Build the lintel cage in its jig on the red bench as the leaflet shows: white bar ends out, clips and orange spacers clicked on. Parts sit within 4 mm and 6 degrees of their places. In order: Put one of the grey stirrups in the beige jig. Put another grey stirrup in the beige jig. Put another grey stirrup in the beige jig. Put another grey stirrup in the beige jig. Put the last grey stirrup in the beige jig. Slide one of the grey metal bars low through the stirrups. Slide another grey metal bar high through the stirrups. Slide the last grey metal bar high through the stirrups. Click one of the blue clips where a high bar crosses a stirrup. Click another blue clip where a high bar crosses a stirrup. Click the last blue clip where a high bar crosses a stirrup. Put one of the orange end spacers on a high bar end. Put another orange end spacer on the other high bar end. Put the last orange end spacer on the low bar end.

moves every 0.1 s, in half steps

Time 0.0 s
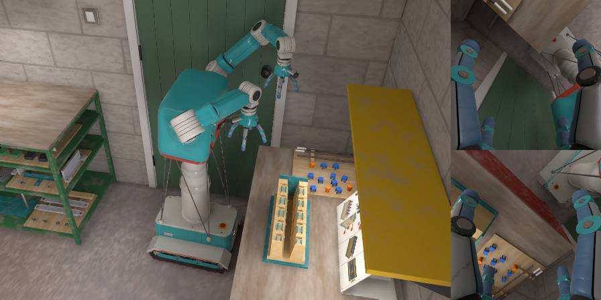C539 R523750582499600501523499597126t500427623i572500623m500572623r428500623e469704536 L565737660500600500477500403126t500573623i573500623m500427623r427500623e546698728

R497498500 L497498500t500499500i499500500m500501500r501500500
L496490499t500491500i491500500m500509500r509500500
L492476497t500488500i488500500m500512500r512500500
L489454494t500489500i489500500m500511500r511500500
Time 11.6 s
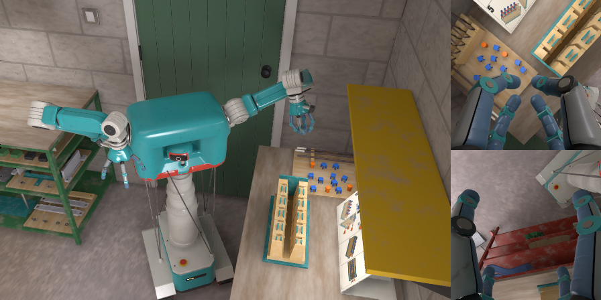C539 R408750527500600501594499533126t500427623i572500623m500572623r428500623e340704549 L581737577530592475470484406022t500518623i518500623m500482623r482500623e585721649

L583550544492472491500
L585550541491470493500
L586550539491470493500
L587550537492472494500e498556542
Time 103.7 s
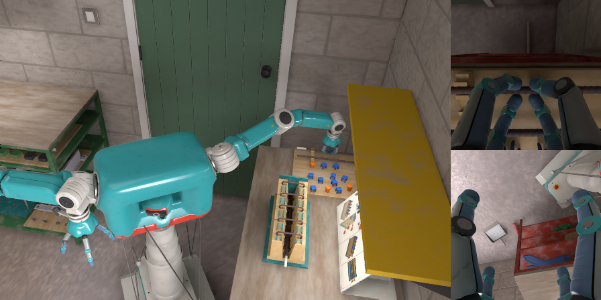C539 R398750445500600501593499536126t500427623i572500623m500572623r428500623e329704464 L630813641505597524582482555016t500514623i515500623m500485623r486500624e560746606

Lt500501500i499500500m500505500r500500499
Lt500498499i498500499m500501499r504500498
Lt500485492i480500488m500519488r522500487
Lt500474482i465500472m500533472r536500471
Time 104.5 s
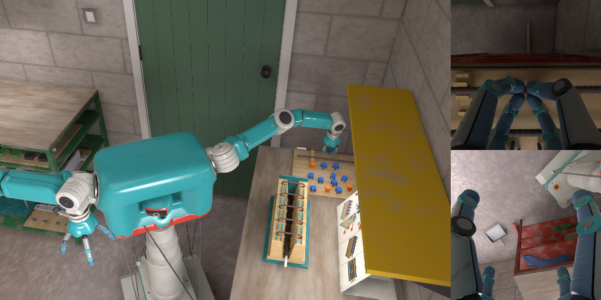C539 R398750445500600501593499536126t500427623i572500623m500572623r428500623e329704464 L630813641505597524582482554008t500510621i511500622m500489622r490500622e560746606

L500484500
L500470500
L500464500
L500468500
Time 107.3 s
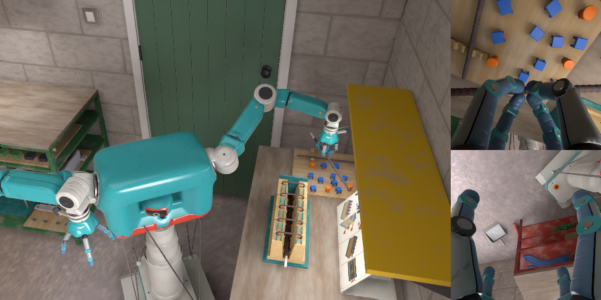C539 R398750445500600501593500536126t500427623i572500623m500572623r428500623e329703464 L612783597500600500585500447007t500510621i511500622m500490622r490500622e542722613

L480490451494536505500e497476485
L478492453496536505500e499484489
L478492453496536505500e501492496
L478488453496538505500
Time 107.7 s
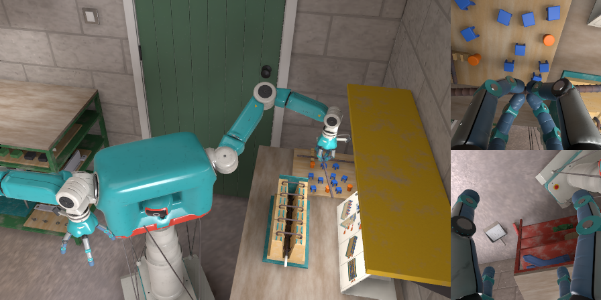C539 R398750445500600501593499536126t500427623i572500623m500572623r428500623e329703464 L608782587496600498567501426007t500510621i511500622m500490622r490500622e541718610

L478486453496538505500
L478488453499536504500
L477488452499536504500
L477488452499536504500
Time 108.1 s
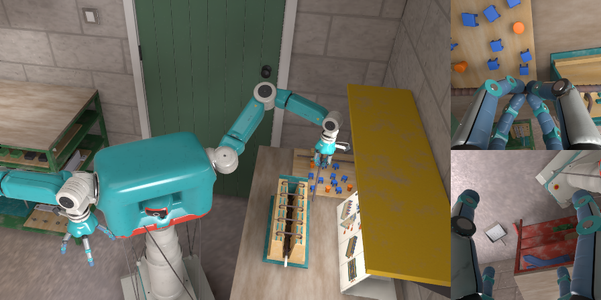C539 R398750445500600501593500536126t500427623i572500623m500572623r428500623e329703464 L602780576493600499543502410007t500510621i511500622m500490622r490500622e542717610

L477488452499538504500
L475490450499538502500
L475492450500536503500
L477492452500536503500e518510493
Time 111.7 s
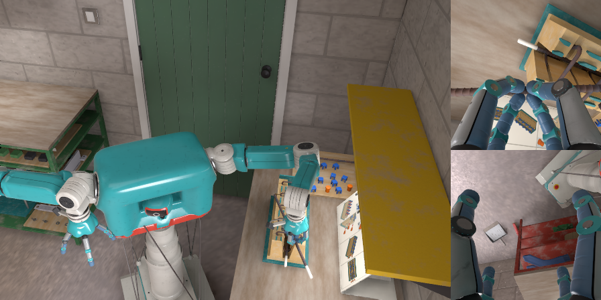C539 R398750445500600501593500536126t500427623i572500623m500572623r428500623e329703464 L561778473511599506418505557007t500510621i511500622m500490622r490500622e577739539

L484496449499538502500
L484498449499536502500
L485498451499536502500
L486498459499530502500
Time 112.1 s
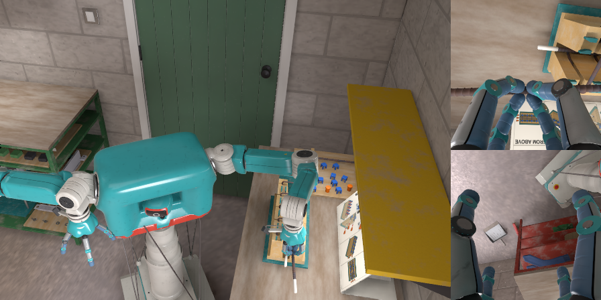C539 R398750445500600501593499536126t500427623i572500623m500572623r428500623e329704464 L558778461510599503437504578007t500510621i511500622m500490622r490500622e574740529

L489496471497522500500
L495496486498512499500
hold
L499496502
hold
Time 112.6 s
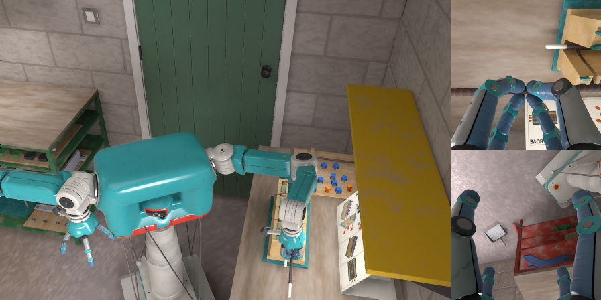C539 R398750445500600501593499536126t500427623i572500623m500572623r428500623e329704464 L557778458511599501443505582007t500510621i511500622m500490622r490500622e573741525

L498496499
L499496489
L500496474
L504496450
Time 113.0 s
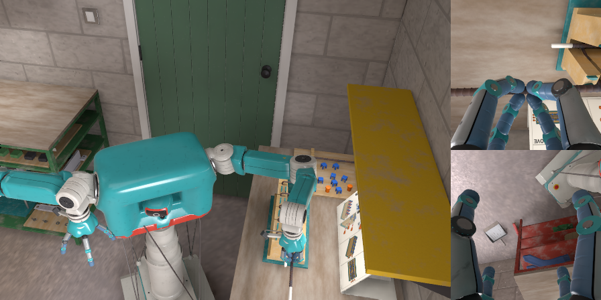C539 R398750445500600501593499536126t500427623i572500623m500572623r428500623e329704464 L558778454511599501443505582007t500510621i511500622m500490622r490500622e571741523

L505498425
L504500407
L503500398497500500500
L498508405
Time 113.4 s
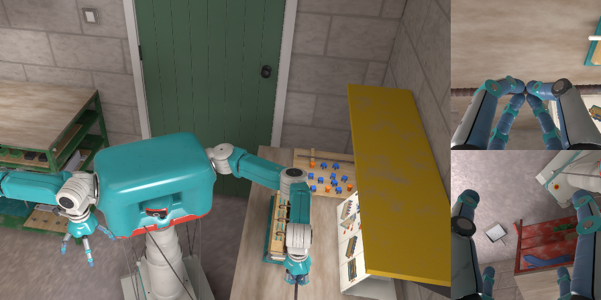C539 R398750445500600501593500536126t500427623i572500623m500572623r428500623e329704464 L558779433510600501443505582007t500510621i511500622m500490622r490500622e561742505

L492518415
L491520440
L493516467
L501514498
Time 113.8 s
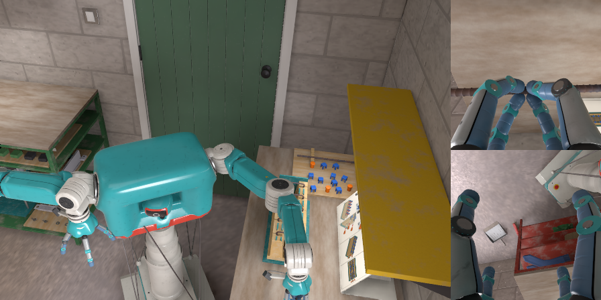C539 R398750445500600501593499536126t500427623i572500623m500572623r428500623e329704464 L557784421510599500443505582007t500510621i511500622m500490622r490500622e547743493

L504516524
L507516533498500499500
L504512534
L504506534
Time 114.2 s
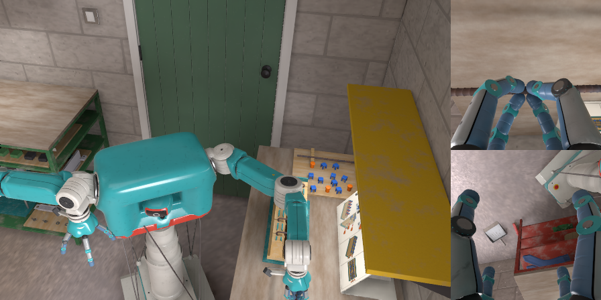C539 R398750445500600501593499536126t500427623i572500623m500572623r428500623e329704464 L558788428511599500443507582007t500510621i511500622m500490622r490500622e556746499

L506502538
L507500543
L507498546
L509496557
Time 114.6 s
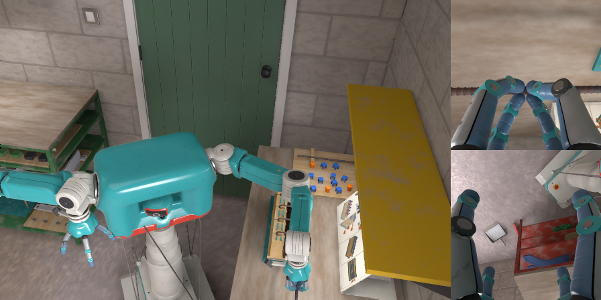C539 R398750445500600501593499536126t500427623i572500623m500572623r428500623e329704464 L560788438511599500443507582007t500510621i511500622m500490622r490500622e563746507

L512496570
L513496578
L513496581
L513494581
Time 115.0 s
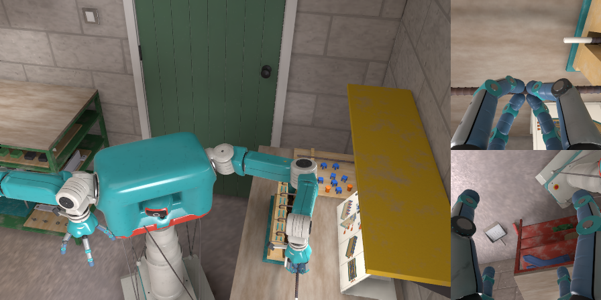C539 R398750445500600501593499536126t500427623i572500623m500572623r428500623e329704464 L563789455511599500443507582007t500510621i511500622m500490622r490500622e573746523

L513494581
L513496581
L512496575502500501500
L510496556
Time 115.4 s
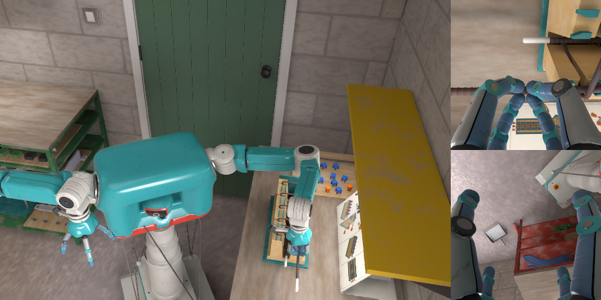C539 R398750445500600501593499536126t500427623i572500623m500572623r428500623e329704464 L566788471511599500443506582007t500510621i511500622m500490622r490500622e578744540

L506496535
L502496517
hold
hold
hold
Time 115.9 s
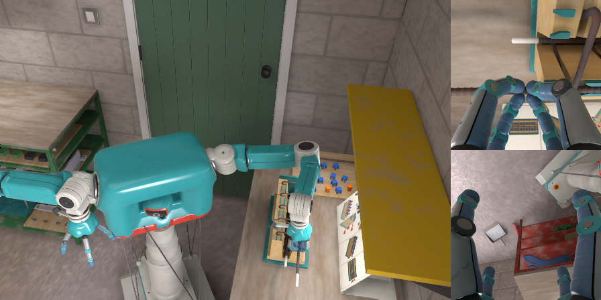C539 R398750445500600501593499536126t500427623i572500623m500572623r428500623e329704464 L567789474510599500443506582007t500510621i511500622m500490622r490500622e578743545

Lt500475480i464500465m500536465r537500463
Lt500486491i477500483m500522483r523500482
Lt500502500i498500498m500501498r501500497
Lt500508502i506500501m500493501r492500501
Lt500508502i507500501m500492501r491500501
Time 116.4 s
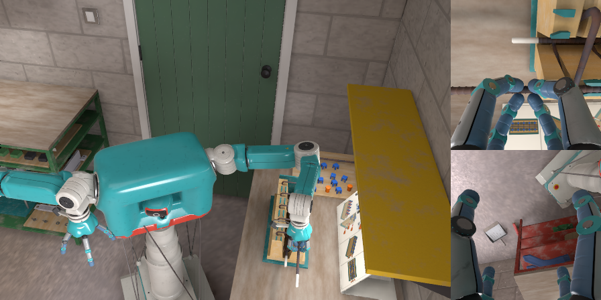C539 R398750445500600501593499536126t500427623i572500623m500572623r428500623e329704464 L567788474511599500443506582015t500515622i514500622m500487622r486500622e578743545

Lt500507502i507500502m500492502r492500502
Lt500502501i504500501m500496501r497500501
Li501500500m500499500
Lt500499500i499500500m500501500r501500500
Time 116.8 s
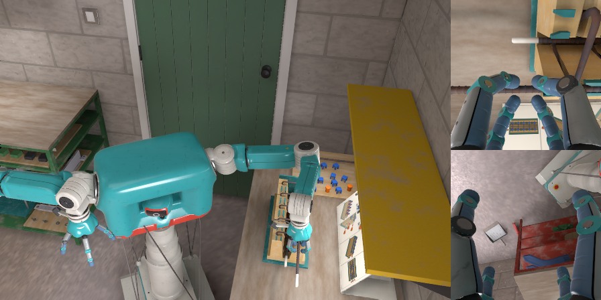C539 R398750445500600501593499536126t500427623i572500623m500572623r428500623e329704464 L567788474511599500443506582024t500518623i519500623m500481623r481500623e578743544

hold
L500492500500500503500
L499482494500500510500
L496476479500500513500t500495500i495500500m500504500r505500500
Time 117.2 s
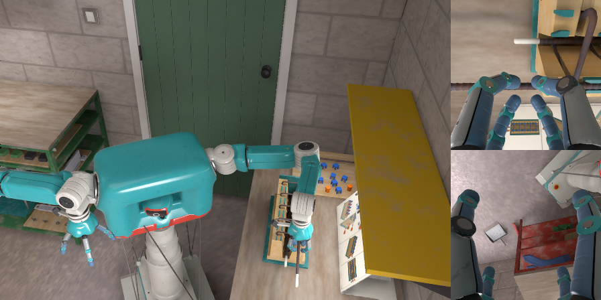C539 R398750445500600501593499536126t500427623i572500623m500572623r428500623e329704464 L567786473506600500443503582022t500518623i518500623m500482623r482500623e578743544

L494476462500500513500
L490482441500500510500t500495500i495500500m500505500r506500500e487498442
L486492421t500495500i494500500m500505500r506500500
L482496405t500495500i494500500m500505500r506500500
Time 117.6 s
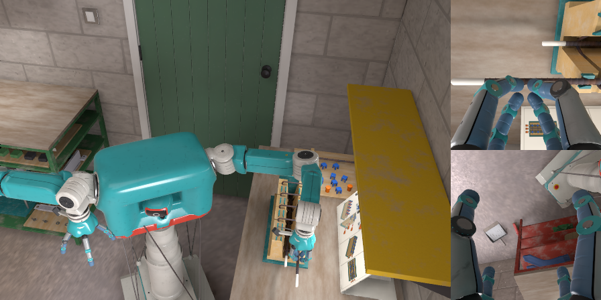C539 R398750445500600501593499536126t500427623i572500623m500572623r428500623e329704464 L564784458500600501443499582010t500511623i512500624m500488623r489500624e575743531

L482500400t500495500i494500500m500505500r506500500
L480500401t500495500i494500500m500505500r506500500
L481498404t500495500i494500500m500505500r506500500
L484500419t500495499m500506500r505500499
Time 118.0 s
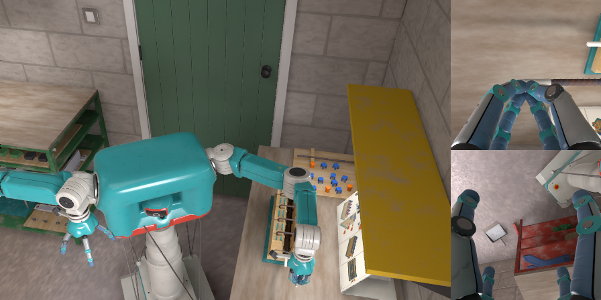C539 R398750445500600501593499536126t500427623i572500623m500572623r428500623e329704464 L560784437500600501443499582003t500508625i508500625m500491624r493500625e564745509

L488508440t500496498i494500497m500504498r506500497
L494516462t500493497i490500495m500508496r510500495
L498522483r510500495
L500520503t500493497m500508496
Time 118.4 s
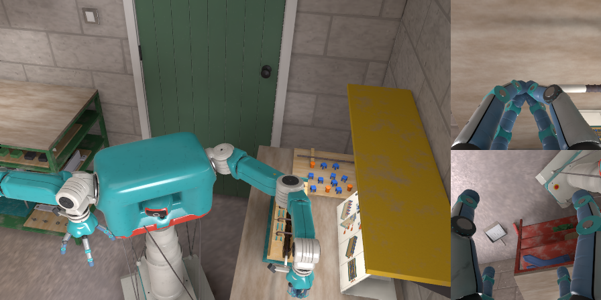C539 R398750445500600501593499536126t500427623i572500623m500572623r428500623e329704464 L559788429500600501443499582001t500507625i507500625m500492624r493500625e557746501

L502510520
L505500529
L505496532
L507496543t500494496r509500495
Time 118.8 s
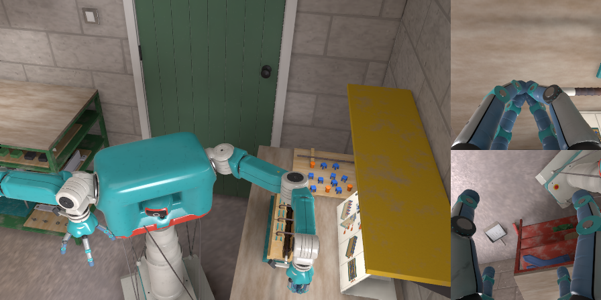C539 R398750445500600501593499536126t500427623i572500623m500572623r428500623e329704464 L560789435500600500443500582001t500507625i507500625m500492624r493500625e562747506

L509496560t500488493i484500490m500514491r516500490
L512496575t500480486i472500479m500526481r528500479
L515498582t500480487
L515496582
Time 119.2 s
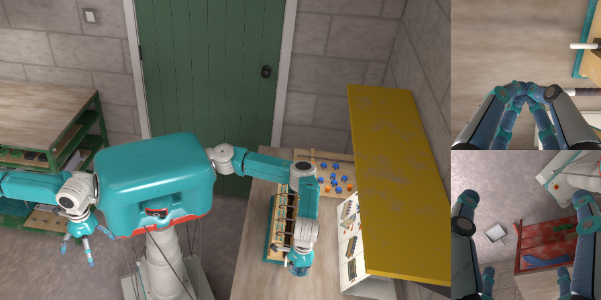C539 R398750445500600501593499536126t500427623i572500623m500572623r428500623e329704464 L563789452500600500443500582000t500506624i505500624m500494623r495500624e572747521

L514496577i473500480r527500480
L511498564
L508498549
L504496534
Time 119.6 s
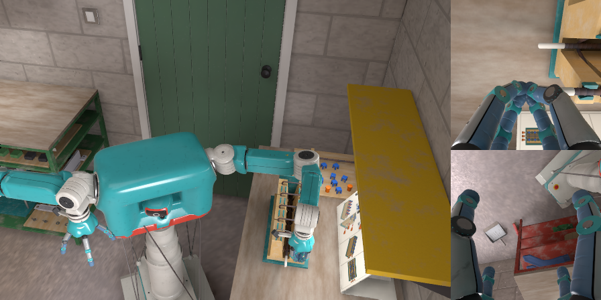C539 R398750445500600501593499536126t500427623i572500623m500572623r428500623e329704464 L565789464500600500443500582000t500506624i505500624m500494623r495500624e577746535

L503498525
L504498518
hold
Lt500480486i471500477m500526480r529500477
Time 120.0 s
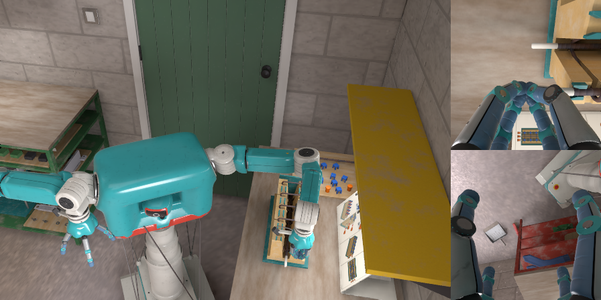C539 R398750445500600501593499536126t500427623i572500623m500572623r428500623e329704464 L565789467500600500443500582000t500505624i505500624m500494623r495500624e577745538

Lt500477483i467500472m500530475r533500472
Lt500474480i464500467m500534470r536500467
L500492503t500477482i467500471m500531474r533500471
L499484494t500489491i482500485m500517487r518500485
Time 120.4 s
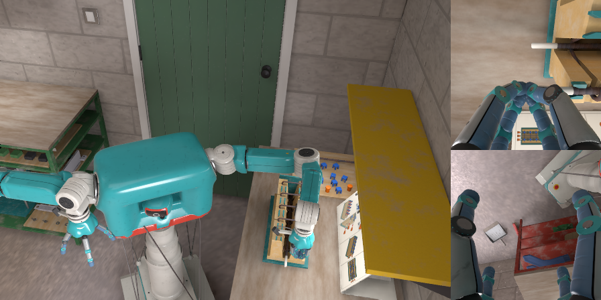C539 R398750445500600501593499536126t500427623i572500623m500572623r428500623e329704464 L565788466500600500443500582000t500505623i505500624m500494623r495500624e577745538

L496470482t500502498i500500497m500500498r500500497
L492452471t500515500i515500499m500485500r485500499
L494436475
L497426488
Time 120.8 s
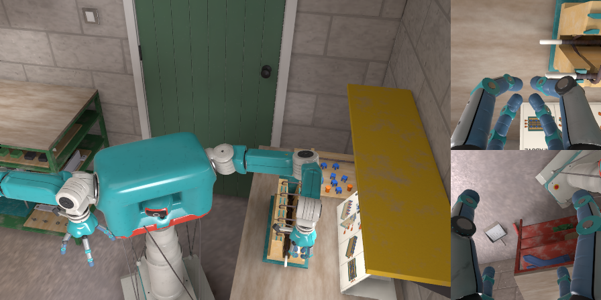C539 R398750445500600501593499536126t500427623i572500623m500572623r428500623e329704464 L564777461500600501443500582022t500518623i516500623m500483622r484500623e575743531

L498432499e490470490
L499452502e492472497
L500472503e496482499
hold
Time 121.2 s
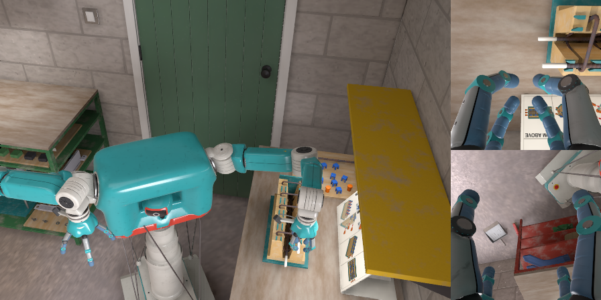C539 R398750445500600501593499536126t500427623i572500623m500572623r428500623e329703464 L564769461500600500443500582028t500521623i520500623m500479623r480500623e574737530

hold
L499496502
hold
B500500496
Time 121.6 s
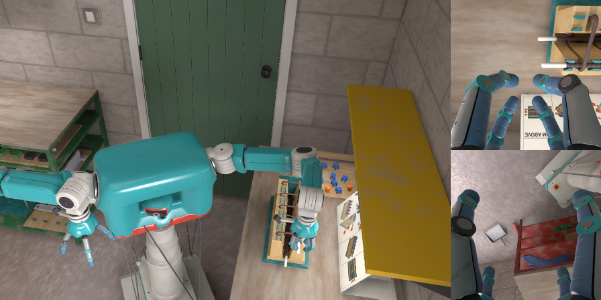C539 R398750445500600501593499536126t500427623i572500623m500572623r428500623e329703464 L564769461500600500443500582028t500521623i520500623m500479623r480500623e573737530

B502500484
B504500466
R497498500 L497498498 B505499450
R497498500 B506498440
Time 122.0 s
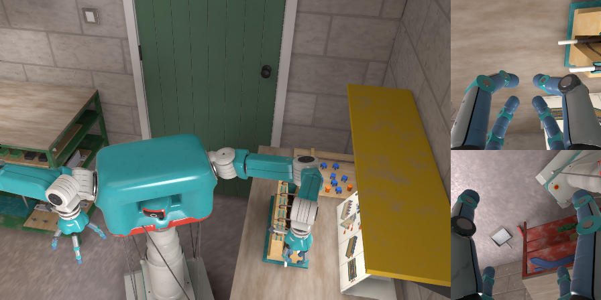C539 R388750448500600501597499525126t500427623i572500623m500572623r428500623e324703473 L556769446500600500453500588028t500521623i520500623m500479623r480500623e573737516

B507496437
R499498502 L498498499 B507494441
L500498500 B506492450
B505490464
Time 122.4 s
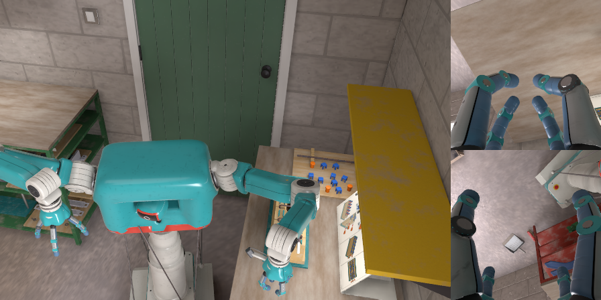C539 R374750456501600501600499507126t500427623i572500623m500572623r428500623e315704493 L538769421500600500470500595028t500521623i520500623m500479623r480500623e567737486

B503488478
R501498498 L502498501 B500487494
L504496505
R502496504
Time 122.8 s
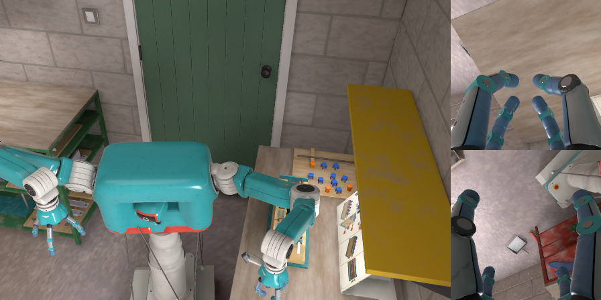C539 R373750456500600501600499505126t500427623i572500623m500572623r428500623e314704496 L536768418500600500472500596028t500521623i520500623m500479623r480500623e566737480

hold
R500498500
hold
hold
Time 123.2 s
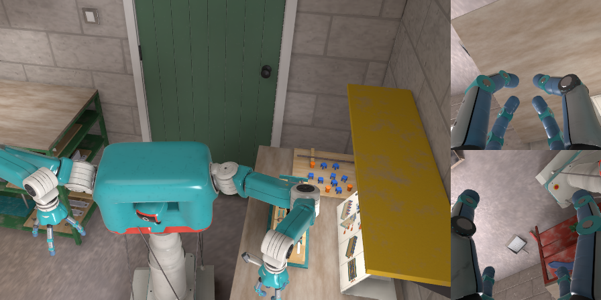C539 R373750456500600501600499505126t500427623i572500623m500572623r428500623e314703495 L536769418500600500472500596028t500521623i520500623m500479623r480500623e566737480

B497500502
B487500506
B471500512
B458501511
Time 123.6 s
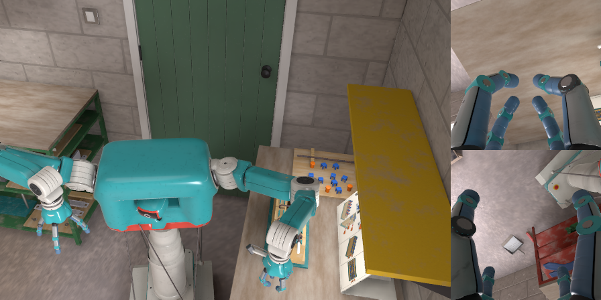C539 R375750461500600501600500509126t500427623i572500623m500572623r428500623e314703496 L540769430500600501468499595028t500521623i520500623m500479623r480500623e567737491

R499494512 B449503512
B444502522
R503498500 L503500502 B441502531
L504496505 B442503532
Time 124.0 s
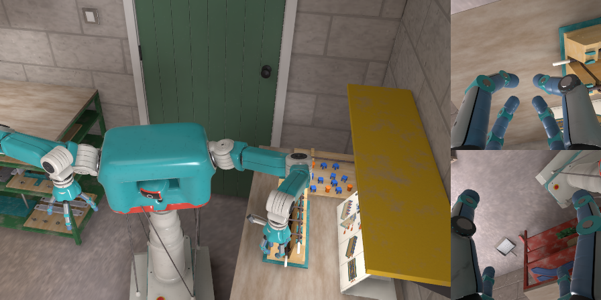C539 R376750483500600501599500514126t500427623i572500623m500572623r428500623e314703515 L542769461500600500463500593028t500521623i520500623m500479623r480500623e567737521

B448503533
B456503534
B468504529
B481504524
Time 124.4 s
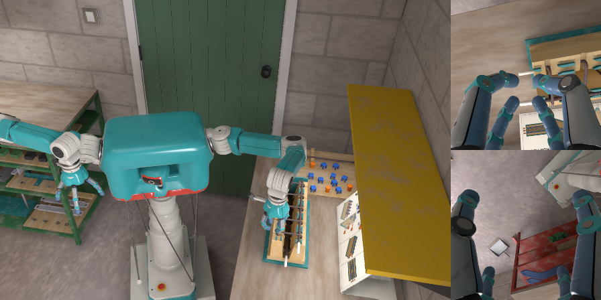C539 R377750497500600501598500518126t500427623i572500623m500572623r428500623e313703528 L544768483500600500459500591028t500521623i520500623m500479623r480500623e565737546

hold
hold
R498498499 L500500497
hold
